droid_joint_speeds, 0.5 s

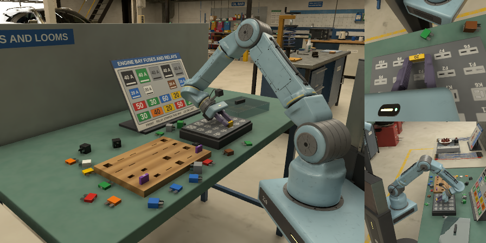R joints 73 43 21 100 -57 122 -36, 228 -331 61, -56 64 -53, 76 66 -1, 28. Torso joints 482. Base. Camera 576 676 429, -16 -93 -33, -99 17 0

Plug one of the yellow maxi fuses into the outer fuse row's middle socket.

[0.00, -0.01, 0.00, 0.00, 0.00, 0.00, 0.00, 0.40, 0.001, 0.000, 0.000, 0.000]
